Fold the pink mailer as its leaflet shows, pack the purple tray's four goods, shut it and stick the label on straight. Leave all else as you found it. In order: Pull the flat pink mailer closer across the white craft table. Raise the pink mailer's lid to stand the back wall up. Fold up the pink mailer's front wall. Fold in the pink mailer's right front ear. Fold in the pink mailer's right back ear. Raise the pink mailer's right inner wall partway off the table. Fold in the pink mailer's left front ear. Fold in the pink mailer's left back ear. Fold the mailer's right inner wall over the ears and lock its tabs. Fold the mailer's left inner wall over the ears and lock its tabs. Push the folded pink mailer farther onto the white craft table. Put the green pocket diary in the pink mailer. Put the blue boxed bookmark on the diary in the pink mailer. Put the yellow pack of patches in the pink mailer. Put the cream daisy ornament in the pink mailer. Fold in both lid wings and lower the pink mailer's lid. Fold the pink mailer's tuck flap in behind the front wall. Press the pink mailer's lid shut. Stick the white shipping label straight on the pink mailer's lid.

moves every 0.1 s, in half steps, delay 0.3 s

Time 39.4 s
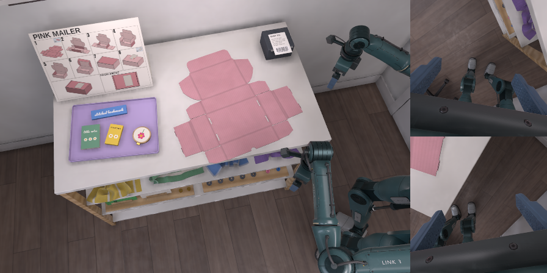C566 R617768436499600500555501583110e684741417 L572773339500600500555499584110e574728263

B511538469
B511539468
B511539468
B511541467
B512541467
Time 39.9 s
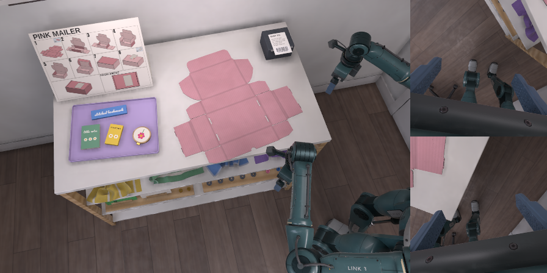C566 R616768429499600500564501576110e680741402 L559774338500600500564499577110e554728263

B512541467
B511540467
B511540467
B511540467
B511541467
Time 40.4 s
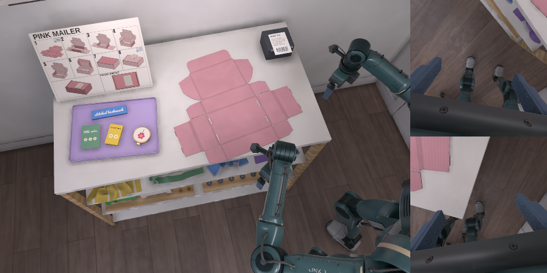C566 R614768422499600500573501568110e674741388 L546774339501600500573499568110e531728265

B511541467
B511540467
B511539468
B511539468
B511538469
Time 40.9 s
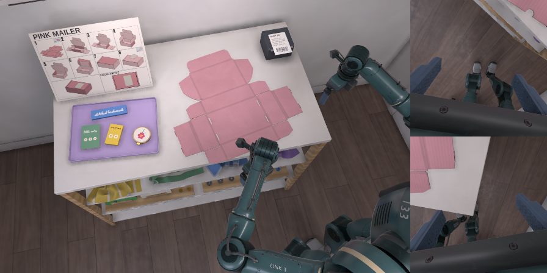C566 R611768415499600500581501558110e667741374 L534773341501600500581499558110e509728270

B510537470
B510537470
B510537471
B510535472
B509533473
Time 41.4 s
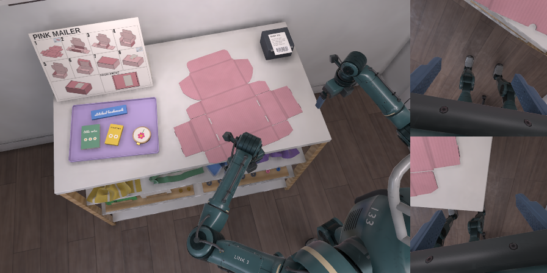C566 R608768409499600500588501548110e658741362 L522773345501600500588499548110e490728277

B509533473
B509532474
B508530475
B508529476
B507527478
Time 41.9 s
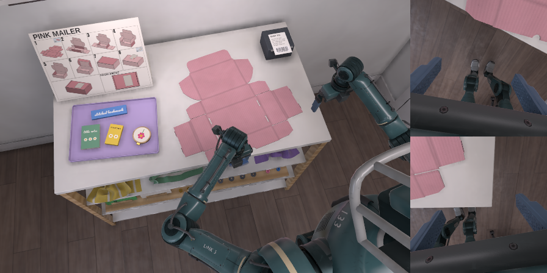C566 R604768405499600500592501539110e649741352 L512773349501600500592499539110e473728285

B507526479
B506524481
B506523481
B506522482
B505520484
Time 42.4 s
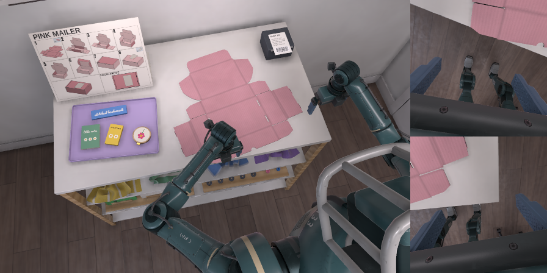C566 R601768401499600500595501531110e642741345 L505774353501600500595499531110e460728293

B505518486
B504515488
B503513489
B503512490
B503511492
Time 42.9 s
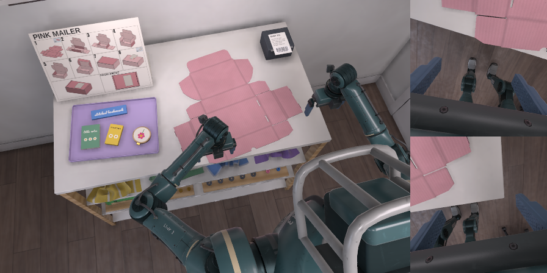C566 R598768399499600500597501526110e636741340 L500774357501600500597499526110e452728299

B502509493
B501506495
B501504496
hold
hold
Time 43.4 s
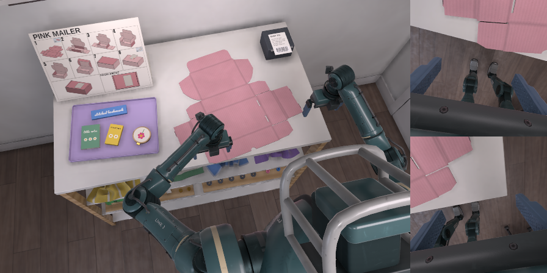C566 R597768398499600500597501523110e633741338 L497774358501600500597499523110e448728302

hold
hold
hold
hold
R500498500e500506503 L500498500e499506502
Re507508508 Le499512504
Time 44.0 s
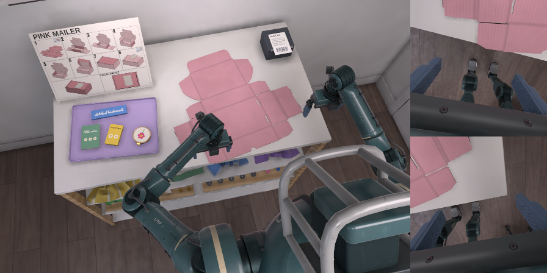C566 R597768397499600500597501522110e633741338 L497773359501600500597499523110e447728302

Re514504511 Le498514506
Re519500515 Le498516506
Re519502515 Le498518506
Re520502516 Le498522509
Re522502517 Le498524509
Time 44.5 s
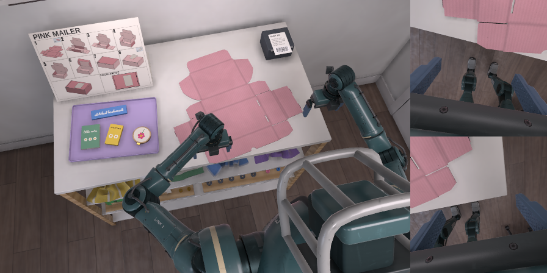C566 R597768397499600500597501522110e635742340 L497773359501600500597499523110e447731303

R502498501e519502518 Le500526510
Re519502518 Le500524510
Re518500516 Le499524512
Re516500515 Le501526511
Re514500514 Le501524511
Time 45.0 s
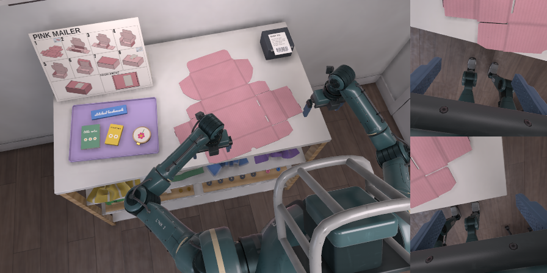C566 R597768398499600500597501522110e641742344 L497773359501600500597499523110e446737305

Re513500513 Le501524511
Re511502511 Le501524511
Re510502510 Le501522511
R500500500501500498500e508504509 Le501522511
Re505506509 Le503524512
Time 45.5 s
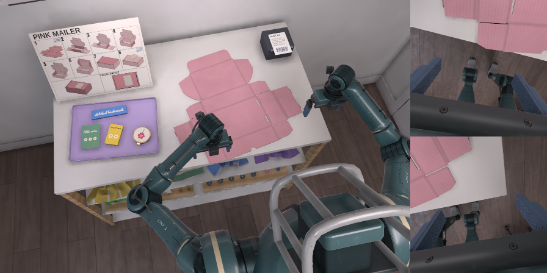C566 R597768397499600500597501522110e644743348 L497773358501600500597499523110e447744308

R500500500e504506508 Le503520510
Re503502505 L502502501e501514508
Re505500504 Le501508506
R500502500
Re502502501 Le499502502
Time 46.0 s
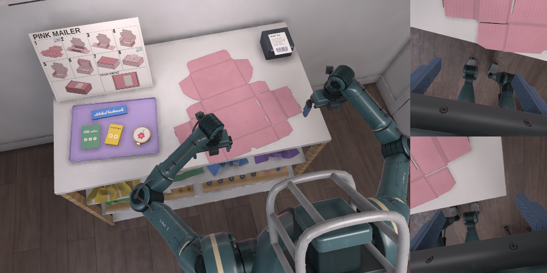C566 R597768397500600501598500522110e646744350 L497773358501600500597499523110e447749311

hold
hold
hold
hold
R460512515506496502500e484488510 L505508532506496502500e503482510
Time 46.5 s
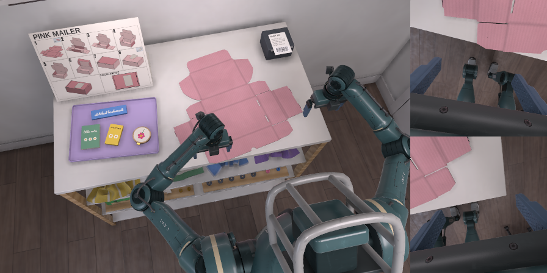C566 R597768397500600501598500522110e646744351 L497773359501600500597499522110e447750311

R422522528512492504500e468474521 L510514561510492503500e508464522
R407526534512490504500e459468526 L513516574512492504500e515458527
R407526534512490504500e449482523 L513516574513492506500e518460529
R407526534513490506500 L512514575515490504500e526476528
R406526533515490504500 L511516577515490504500e535490530
R406526533515492504500 L513516577515492504500
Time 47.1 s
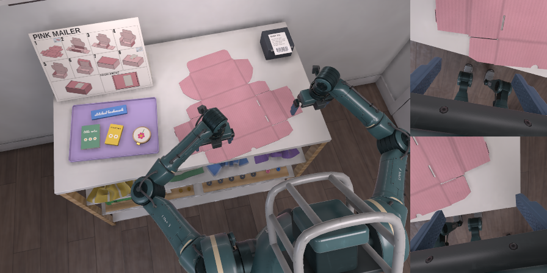C566 R582772403497600507596501528110e637739356 L500776371498600507596500527110e450742317

R406526533515492507500 L515516575515492504500
R406526533515490507500 L515516575516492505500
R414524532512490504500 L511514570513492506500
R444516519509494502500 L507508543509494505500
L503502515504498501500
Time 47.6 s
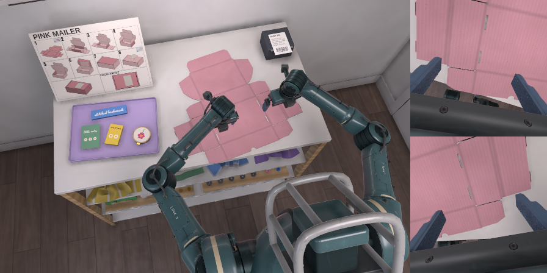C566 R557779412492598519593501536110e619741360 L503780391493598519593500535110e461740325

hold
R500500500 L500500500
R499504502502500501460 L498504503502500501460
R497522510511500506460 L495522509511500506460
R496540518521500509460 L492540514521500509460
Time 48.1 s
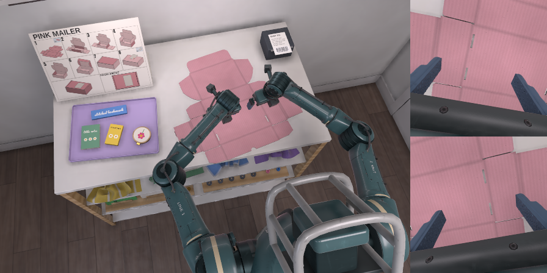C566 R547782416490597524592500539110e612741360 L505782399490597524592500538110e464740327

R495548519527500511460 L490548515527500511460
R492548519529500512460 L489546517527500511460
R494546521526500513460 L492546517527500511460
R495548519526500513460 L492548517527500511460e491522488
R495546516523500510463 L493546515523502510463
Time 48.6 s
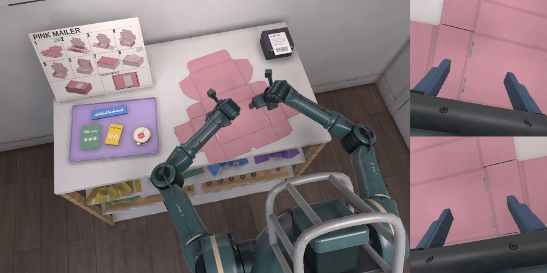C566 R546790419484591539592500539076e618749358 L503790402484591538592500538075e462746324

R496544512518500509500e511524489 L494542511518502506500
R497536508511500506500 L496536505512500504500
R499526502506500502500 L499526502
R500522500 L500522500
R500520500 L500520500
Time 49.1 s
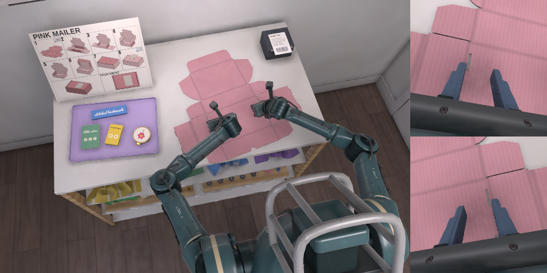C566 R545803423476580556592500539031e622757355 L501802405477580556593500538030e461752321

R500518500 L500520500
hold
hold
R506514487497502498500 L501514488496502499500
R509510472497504498500 L506510477496504499500
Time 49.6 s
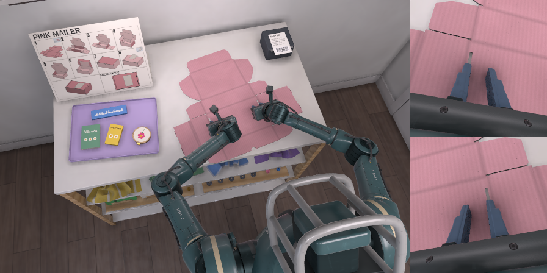C566 R545805423475578558592500539025e622758354 L501804406476578558592500538024e461753321

R514508453496506499500 L508508463496506499500
R517508442496508499500 L510508455496508499500
R518508438497510498500 L511508450497510500500
R519508434497510498500 L512508446497510500500
R520508429498510499500e527508488 L512508443496510499500e475500480
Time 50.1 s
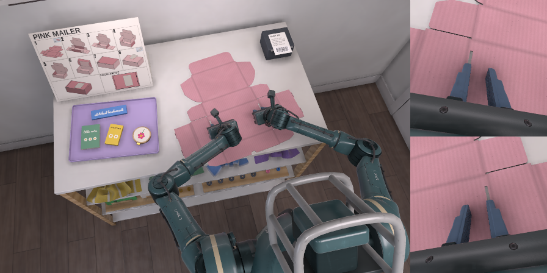C566 R547805415477578559594501535026e627760352 L503804400479578559594499534024e457754318

R521508428498510499500 L513508444496510499500e476500481
R521508428498510499500 L515508443497510500500e478502480
R520508429497510498500 L513508444497510500500
R518508435497510498500 L512508449497508500500
R516508441498508499500 L512508453496508499500
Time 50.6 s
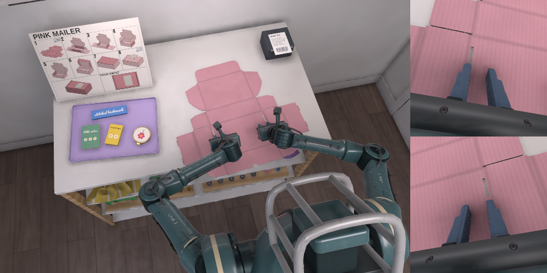C566 R552805397483578561597501526026e634763349 L506804386485578561597499525024e450754313

R514508450498506499500 L511508460496506499500
R513508461497506498500 L508508468497506500500
R509508476 L503508480
R504508488 L500508490
hold
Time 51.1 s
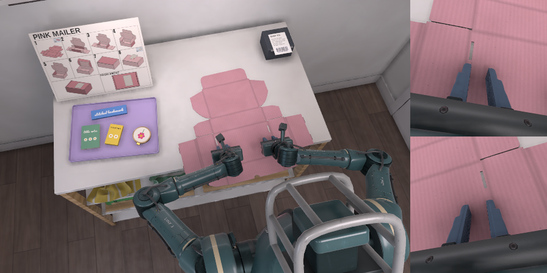C566 R555805384487578562598501519026e636766346 L509804375489578562598499519024e447756308

hold
R503508490496504499500 L501508496496502499500
R504510485496506499500 L501508496496506499500
R504510482498506499500 L501508496497508500500
R504510482498506499500 L501508496497506500500
R503510487496504499500 L501508496497504500500
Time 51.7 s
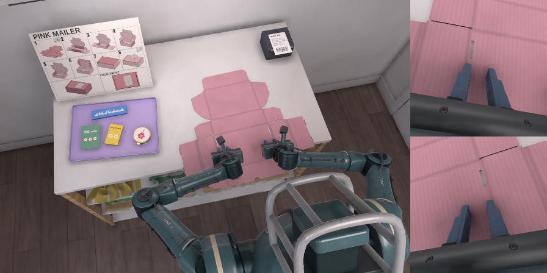C566 R556805382489578561599501517026e636767345 L509804374490578562599499517024e446755308

hold
hold
R507480498496500499540e504486508 L501484496494500501540
R512454504495500503540e513472513 L505464494493500499540
R523440536494498518540 L527464485484498498540
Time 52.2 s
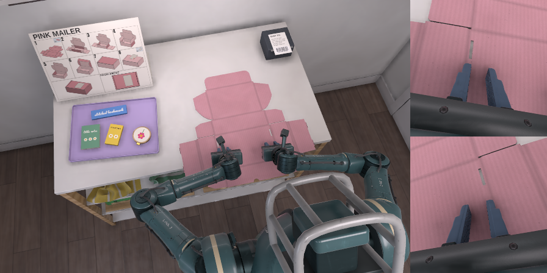C566 R556805380491578562599501514026e635768345 L509804374492578562599499513024e445755307

R532450563490494533540 L549484473471494495540e538488543
R538458578488490541540 L563498468465492493536e550496547
R538460584487490546540 L562506467464492494500e552500544
R538460584488490547540 L557514466467494494500
R537460582488490547537 L552518472471494495500
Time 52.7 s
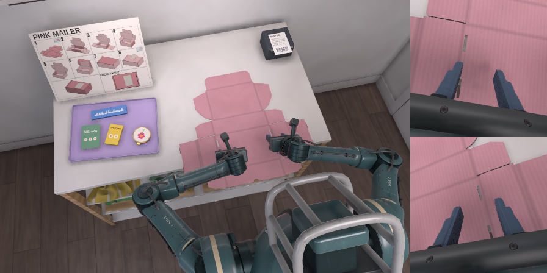C566 R561794389476579557597518516060e649759343 L516798369493587549599499516058e452752315

R531462580488490551500 L535522482481496495500
R522466576485490554500 L515522494
R505476565485490557500 L506522499
R488486551486490560500 L504520501500500500500
R477492543486490560500 L503518500
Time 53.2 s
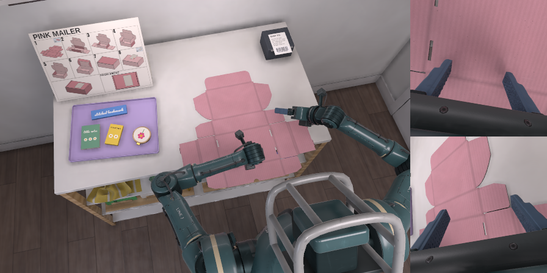C566 R571783411438564545577561519105e660754337 L529803362495597525598500521080e462755320

R475492541486488560500 L502518501
R473494540486488560500 L502514501
R476498540487490559500
R478518534490492548500 L500504500
R479538524492494537500
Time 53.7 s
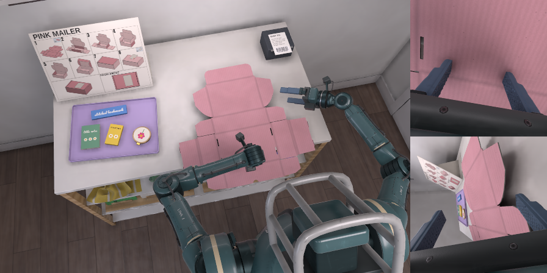C566 R568779425409526532531594514110e645768340 L530807362495597526598499521080e462757320

R486532512494496521500
hold
R502502501
hold
hold
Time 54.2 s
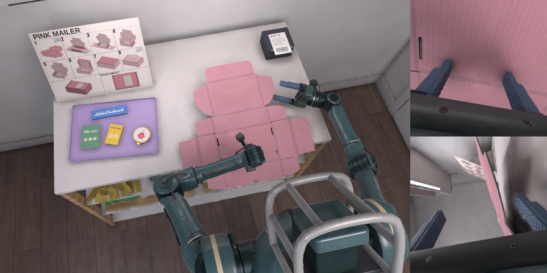C566 R564784432403496526497600508110e627772345 L530807362495596526598499521080e462757320

hold
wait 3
R480502502
R460502502500496500500
R450502502
R450500502500496500500
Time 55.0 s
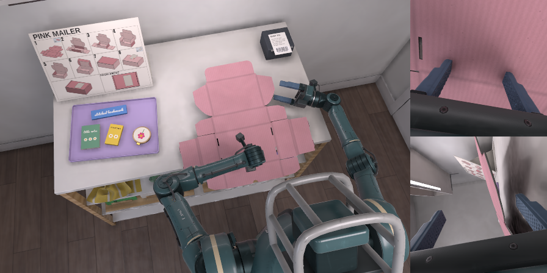C566 R564784432404496526498600507110e626772345 L530807362495596526598499521080e462757320

R450502502500494500500
R455500503 L499502502
R472502501 L498488506502500501500
L497474513506500502500
L495474529525500507500
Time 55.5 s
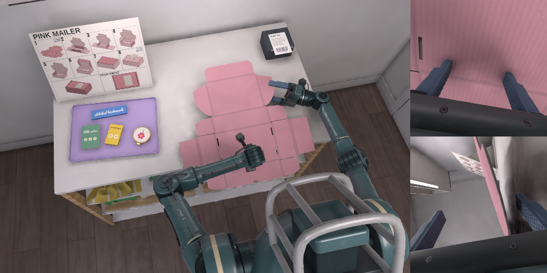C566 R551785433402496522497600507110e616769349 L530807362495596526598499521080e462757320

R500500500500498500500 L492482542545500510500
L492486549556500513500
L492488549559500513500e500500500
L493494545557500512500e503504500
L493498541551500512500
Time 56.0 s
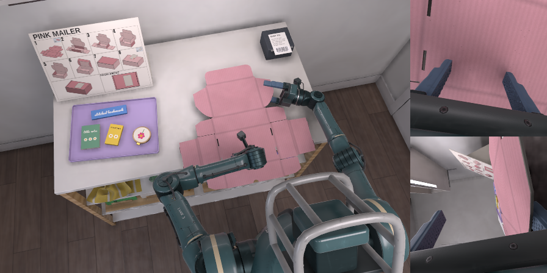C566 R549785433402496521498600507110e614768350 L528802369490587547598500521080e462755320

L496510528537500508500
L499522512518500504500
L499528504
L500530500
L500528497497502500500
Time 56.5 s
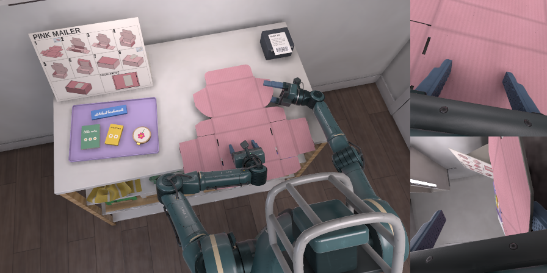C566 R548785433402496521498600507110e614768350 L527802379483558579598499522080e464759320

hold
hold
R506482487510496510500
R511468470521490519500
R513468461528486519500
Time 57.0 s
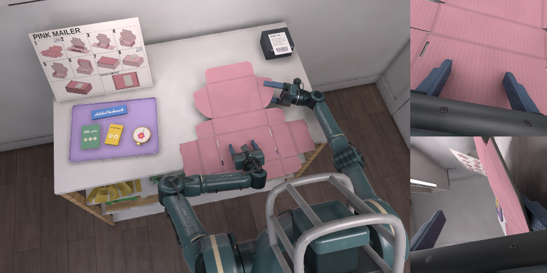C566 R549785432402496521498600507110e614768350 L527804380483555582598499521080e464760319

R512474459529486515500
R509478456531486509500
R506482457532484502500
R506484457532482495500e523496500
R505486455530480491500e528494499
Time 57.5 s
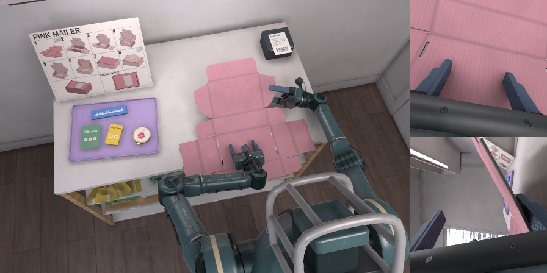C566 R551778424402480509484594528110e617772347 L527804380483555582598499521080e464760319

R506486454528480487500e531496499
R506486451526480483500e535496494
R508486445526482483500e543502488
R511488440527486485500e549508480
R515494436526492493500e556518468
